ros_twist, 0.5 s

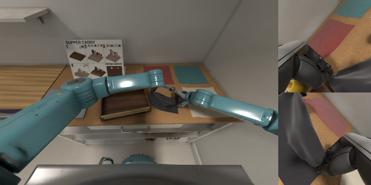R 477 -251 825, 0 1 -100, 100 9 0, 0, tips 14 37 126, 22 50 125, 4 48 125. L 528 -96 897, 2 -1 -100, -99 14 -2, 0, tips 11 -40 122, 21 -45 124, 3 -45 124. Base. Head 0 52. Camera 143 0 1357, 62 0 -79, 0 -100 0

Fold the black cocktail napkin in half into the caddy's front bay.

right_twist: {linear: {x: 0.002, y: -0.001, z: 0.027}, angular: {x: 0.00, y: 0.00, z: 0.01}}
right_gripper: {position: 0.000}
right_thumb: {thumb_x: 0.000, thumb_y: 0.000, thumb_z: 0.000}
right_index: {index_x: 0.000, index_y: 0.000, index_z: 0.000}
right_middle: {middle_x: 0.000, middle_y: 0.000, middle_z: 0.000}
left_twist: {linear: {x: -0.007, y: 0.006, z: 0.013}, angular: {x: 0.00, y: 0.00, z: 0.00}}
left_gripper: {position: 0.000}
left_thumb: {thumb_x: 0.000, thumb_y: 0.000, thumb_z: 0.000}
left_index: {index_x: 0.000, index_y: 0.000, index_z: 0.000}
left_middle: {middle_x: 0.000, middle_y: 0.000, middle_z: 0.000}
cmd_vel: {linear: {x: 0.000, y: 0.000}, angular: {z: 0.000}}
head: {pan: 0.00, tilt: 0.00}
